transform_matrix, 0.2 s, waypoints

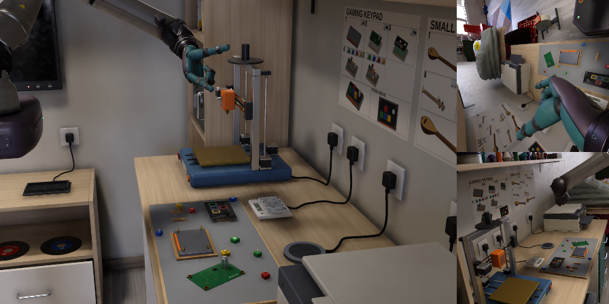R 581 119 1216, 66 -75 5, -43 -44 -79, 72, tips 15 -12 123, 16 105 124, 6 44 74, -10 40 66, -21 39 60. Base. Camera 312 -1215 1441, 21 93 -31, 98 -22 0
matrix: -0.611 -0.431 0.664 0.581 -0.499 -0.442 -0.746 0.119 0.615 -0.787 0.055 1.216; gripper: 0.072; thumb: 0.015 -0.012 0.123; index: 0.016 0.105 0.124; middle: 0.006 0.044 0.074; ring: -0.010 0.040 0.066; little: -0.021 0.039 0.060
base: 0.000 0.000 0.000

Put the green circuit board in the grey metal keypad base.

matrix: -0.721 -0.306 0.622 0.616 -0.548 -0.298 -0.782 0.031 0.425 -0.904 0.047 1.177; gripper: 0.071; index: 0.016 0.106 0.124; middle: 0.006 0.043 0.075; little: -0.021 0.038 0.060
base: 0.000 0.000 0.001
